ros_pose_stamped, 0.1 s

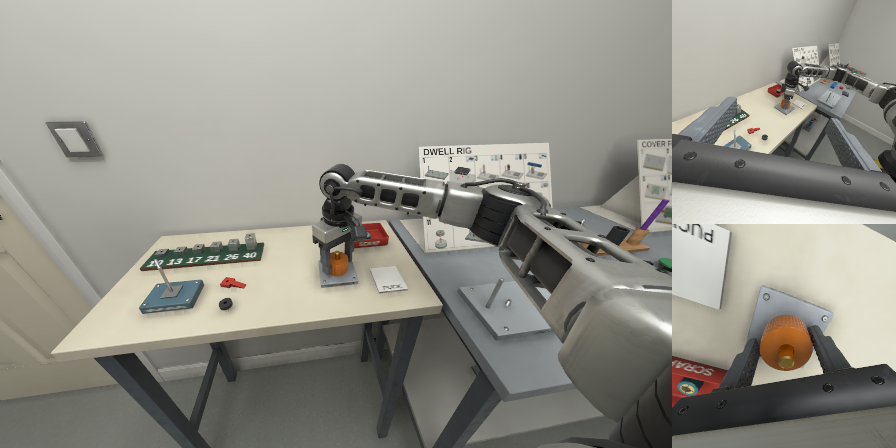R 503 -238 34, -1 0 -100, -25 97 0, 62. L 431 265 355, 25 -95 -19, -97 -25 -1, 110. Base. Head -27 31. Camera 121 -41 399, 77 -39 -51, -45 -89 0
right_pose: {position: {x: 0.5031, y: -0.2384, z: 0.0344}, orientation: {x: 0.127, y: -0.992, z: -0.001, w: 0.002}}
right_gripper: {position: 0.0620}
left_pose: {position: {x: 0.4310, y: 0.2651, z: 0.3553}, orientation: {x: 0.609, y: -0.473, z: 0.506, w: 0.387}}
left_gripper: {position: 0.1100}
base: {forward: 0.0000, left: 0.0000, turn_left: 0.000}
head: {pan: -0.467, tilt: 0.534}

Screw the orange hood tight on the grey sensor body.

right_pose: {position: {x: 0.5040, y: -0.2388, z: 0.0343}, orientation: {x: 0.128, y: -0.992, z: -0.002, w: 0.002}}
right_gripper: {position: 0.0220}
base: {forward: -0.0001, left: 0.0000, turn_left: 0.000}
head: {pan: -0.465, tilt: 0.534}
